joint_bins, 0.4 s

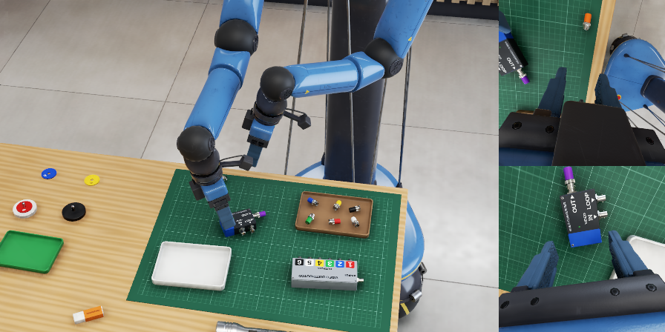R joints -4 40 48 10 -95 57, 628 -140 58, -13 17 -98, 80 60 0, 70. L joints -36 20 89 11 -99 -46, 467 -118 101, 2 -25 -97, -100 -9 0, 42. Torso joints 716. Camera 1842 379 1413, -69 -26 -68, -32 95 -3

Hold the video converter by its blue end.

126 137 88 122 161 125 174 128 128 128 128 128 128 114 128
